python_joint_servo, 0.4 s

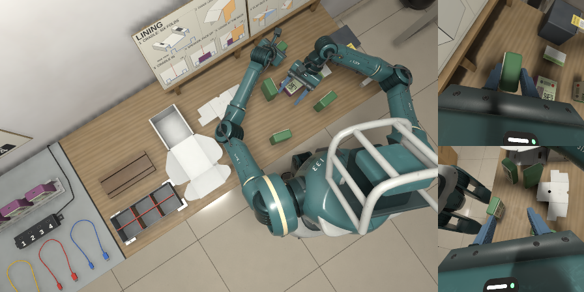R joints 67 28 -60 97 -72 87 -57, 390 -2 228, -38 57 -73, 84 55 0, 64. L joints 59 8 -54 66 -117 61 -21, 612 -62 132, 32 -60 -73, -88 -47 0, 37. Torso joints 414. Base. Camera 149 352 1267, 14 -4 -99, -31 -95 0
right.servo_j([1.162, 0.489, -1.055, 1.702, -1.250, 1.520, -0.992])
right.gripper.move(0.064)
left.servo_j([1.028, 0.143, -0.947, 1.156, -2.044, 1.060, -0.364])
left.gripper.move(0.037)
torso.move(0.414)
base.move(0.000, 0.000, 0.000)

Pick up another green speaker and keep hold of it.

right.servo_j([1.163, 0.490, -1.055, 1.703, -1.249, 1.520, -0.990])
left.servo_j([1.007, 0.345, -0.891, 1.477, -2.194, 1.173, 0.009])
left.gripper.move(0.000)
